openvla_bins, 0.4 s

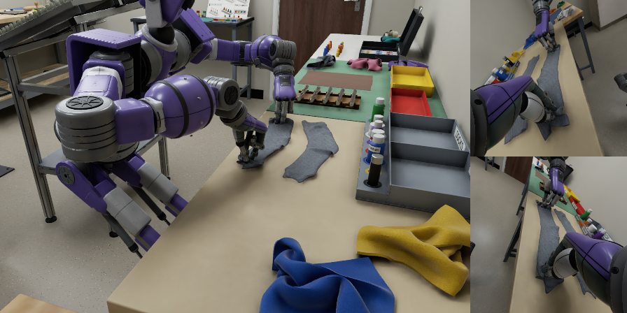R 32 1 981, 1 90 44, 72 -32 62, 0, tips 11 42 125, 20 41 122, 9 56 126, -10 43 56. L 142 -118 1220, 0 90 44, -4 -44 90, 0, tips 14 -40 125, 25 -51 126, 8 -54 126, -10 -43 56. Base. Camera 455, 0 -89 -45

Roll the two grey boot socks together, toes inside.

130 114 120 128 122 124 0 128 128 128 128 128 128 128 128 128 128 128 128 130 114 120 129 136 132 0 128 128 128 128 128 128 128 128 128 128 128 128 128 128 128
